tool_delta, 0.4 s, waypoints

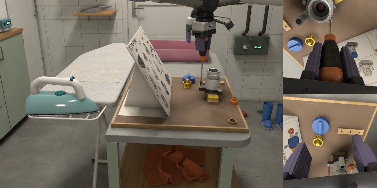R 258 305 1433, 0 100 0, 99 0 14, 70. L 242 287 1199, 0 100 -1, -68 0 -73, 29. Base. Camera 523, -1 38 93, 100 1 0

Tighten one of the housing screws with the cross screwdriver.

R500500500 L500499500500500393471 B500500500
